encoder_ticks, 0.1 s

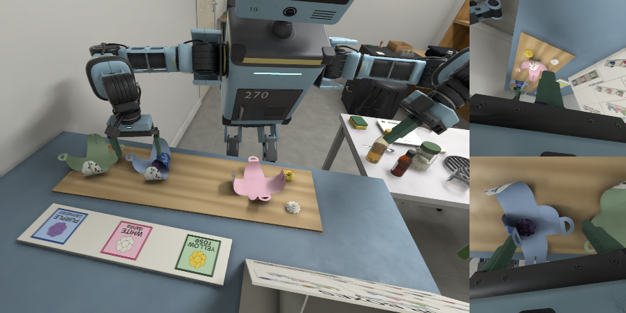R joints 144 96 -112 124 -89 94 28, 349 -466 73, 0 2 -100, 0 -100 -2, 110. L joints 127 59 -80 100 123 -81 -46, 500 223 220, 0 -58 -82, 100 -1 1, 0. Torso joints 381. Base. Camera 923 -263 534, -75 14 -64, 12 99 7
3686,3145,779,3455,1031,3119,2364,110,3492,2718,1132,3191,3443,1131,1522,0,381,0,0,2048

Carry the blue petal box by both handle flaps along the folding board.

3684,3152,779,3442,1049,3108,2346,110,3492,2718,1132,3190,3443,1131,1522,0,381,0,0,2048
